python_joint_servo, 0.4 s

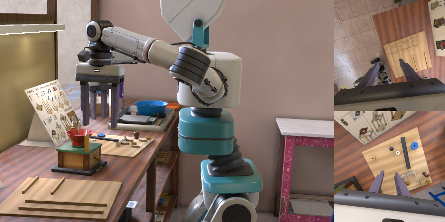R joints 104 59 -103 94 -83 89 -101, 482 -343 142, 0 0 -100, -71 -71 0, 39. L joints 147 70 -125 110 -67 103 113, 370 370 273, 0 0 -100, 97 -24 0, 75. Torso joints 320. Base. Camera 170 1712 573, 1 -98 -19, -100 -1 3
right.servo_j([1.815, 1.028, -1.789, 1.640, -1.445, 1.550, -1.758])
right.gripper.move(0.039)
left.servo_j([2.562, 1.227, -2.179, 1.916, -1.173, 1.794, 1.966])
left.gripper.move(0.075)
torso.move(0.320)
base.move(0.000, 0.000, 0.000)

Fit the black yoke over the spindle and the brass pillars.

right.servo_j([1.739, 1.164, -1.793, 1.535, -1.501, 1.509, -2.289])
